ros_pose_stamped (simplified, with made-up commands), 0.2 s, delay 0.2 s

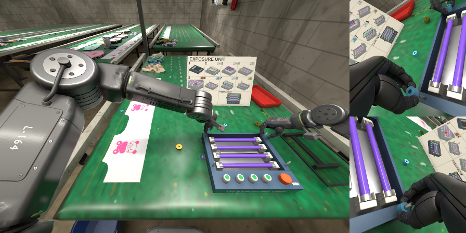R 473 -415 53, 0 0 -100, 77 64 0, 10, tips 13 28 104, 20 52 105, 5 49 106, -8 36 47, -18 35 43. L 473 -144 92, 0 0 -100, -77 64 0, 10, tips 12 -27 104, 19 -49 105, 6 -49 105, -9 -36 47, -18 -35 42. Base. Head 0 42. Camera 137 -2 470, 74 0 -67, 0 -100 0
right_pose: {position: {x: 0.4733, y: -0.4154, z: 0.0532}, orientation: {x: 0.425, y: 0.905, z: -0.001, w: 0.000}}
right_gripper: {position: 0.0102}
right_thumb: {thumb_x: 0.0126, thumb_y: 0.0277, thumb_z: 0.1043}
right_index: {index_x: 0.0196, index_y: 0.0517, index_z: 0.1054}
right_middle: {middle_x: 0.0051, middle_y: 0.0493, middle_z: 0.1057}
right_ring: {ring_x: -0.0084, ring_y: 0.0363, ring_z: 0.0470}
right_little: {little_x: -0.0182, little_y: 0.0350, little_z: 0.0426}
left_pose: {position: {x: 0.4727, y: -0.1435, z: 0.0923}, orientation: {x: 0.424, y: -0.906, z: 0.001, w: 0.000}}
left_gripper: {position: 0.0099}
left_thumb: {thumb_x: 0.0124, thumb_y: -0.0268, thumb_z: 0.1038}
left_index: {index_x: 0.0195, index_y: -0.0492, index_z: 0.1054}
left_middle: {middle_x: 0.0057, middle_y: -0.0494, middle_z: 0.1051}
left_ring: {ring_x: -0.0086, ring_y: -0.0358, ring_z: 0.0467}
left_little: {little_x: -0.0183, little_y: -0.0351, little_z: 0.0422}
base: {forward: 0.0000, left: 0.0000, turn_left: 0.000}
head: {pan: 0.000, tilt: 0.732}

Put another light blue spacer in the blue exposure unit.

right_pose: {position: {x: 0.4733, y: -0.4155, z: 0.0529}, orientation: {x: 0.425, y: 0.905, z: -0.001, w: 0.000}}
right_gripper: {position: 0.0000}
right_thumb: {thumb_x: 0.0126, thumb_y: 0.0369, thumb_z: 0.1014}
right_index: {index_x: 0.0187, index_y: 0.0473, index_z: 0.1041}
right_middle: {middle_x: 0.0050, middle_y: 0.0441, middle_z: 0.1036}
right_ring: {ring_x: -0.0085, ring_y: 0.0357, ring_z: 0.0466}
right_little: {little_x: -0.0178, little_y: 0.0346, little_z: 0.0428}
left_pose: {position: {x: 0.4728, y: -0.1434, z: 0.0822}, orientation: {x: 0.424, y: -0.906, z: 0.001, w: 0.000}}
left_gripper: {position: 0.0000}
left_thumb: {thumb_x: 0.0140, thumb_y: -0.0397, thumb_z: 0.0998}
left_index: {index_x: 0.0184, index_y: -0.0417, index_z: 0.1020}
left_middle: {middle_x: 0.0055, middle_y: -0.0441, middle_z: 0.1029}
left_ring: {ring_x: -0.0087, ring_y: -0.0360, ring_z: 0.0465}
left_little: {little_x: -0.0180, little_y: -0.0351, little_z: 0.0422}
base: {forward: -0.0002, left: 0.0002, turn_left: 0.000}
head: {pan: -0.002, tilt: 0.732}
